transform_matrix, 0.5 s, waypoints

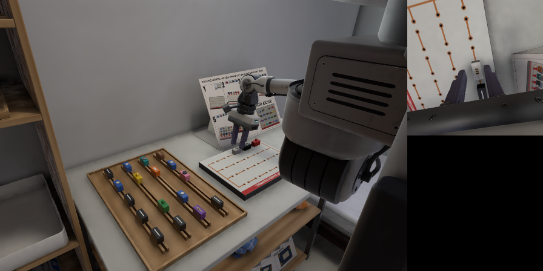R 673 -279 69, 0 20 -98, 100 1 0, 32. Base. Camera 96 345 522, 70 -56 -45, -61 -79 2
matrix: -0.006 1.000 0.001 0.673 0.980 0.006 0.197 -0.279 0.197 0.002 -0.980 0.069; gripper: 0.032
base: 0.000 0.000 0.000

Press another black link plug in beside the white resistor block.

matrix: -0.310 0.949 -0.061 0.640 0.930 0.316 0.189 -0.230 0.199 0.002 -0.980 0.103
